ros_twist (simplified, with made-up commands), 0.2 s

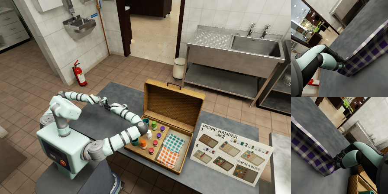R 564 -108 889, 11 0 -99, 99 1 11, 0, tips 13 32 105, 19 41 105, 4 40 105. L 561 106 890, 12 0 -99, -99 -1 -12, 0, tips 12 -33 105, 18 -44 106, 4 -44 106. Base. Camera -125 -732 1944, 62 36 -70, 47 -88 -5

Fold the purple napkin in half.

right_twist: {linear: {x: -0.054, y: 0.001, z: -0.049}, angular: {x: -0.02, y: -0.10, z: 0.00}}
right_gripper: {position: 0.000}
right_thumb: {thumb_x: 0.000, thumb_y: 0.000, thumb_z: 0.000}
right_index: {index_x: 0.000, index_y: 0.000, index_z: 0.000}
right_middle: {middle_x: 0.000, middle_y: 0.000, middle_z: 0.000}
left_twist: {linear: {x: -0.054, y: -0.001, z: -0.051}, angular: {x: 0.03, y: -0.09, z: 0.00}}
left_gripper: {position: 0.000}
left_thumb: {thumb_x: 0.000, thumb_y: 0.000, thumb_z: 0.000}
left_index: {index_x: 0.000, index_y: 0.000, index_z: 0.000}
left_middle: {middle_x: 0.000, middle_y: 0.000, middle_z: 0.000}
cmd_vel: {linear: {x: 0.000, y: 0.000}, angular: {z: 0.00}}
